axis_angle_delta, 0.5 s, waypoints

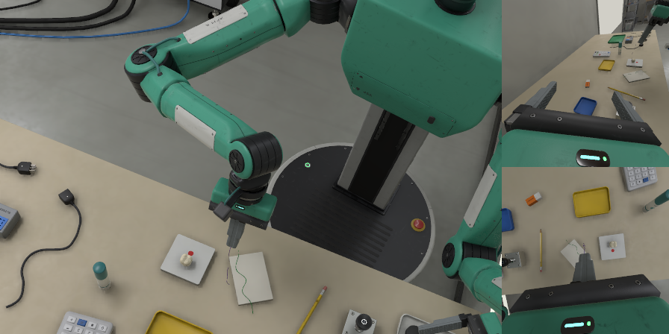R 596 -143 976, 33 7 -94, 19 -98 0, 0. L 615 269 1017, 61 -74 -29, -79 -51 -35, 110. Camera 1053 58 2040, -49 -20 -85, -51 86 9

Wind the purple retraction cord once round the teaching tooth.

right position: 0.0 0.0 0.0
left position: 0.0 0.0 0.0; rotation: -0.06 -1.00 -0.01 0.1
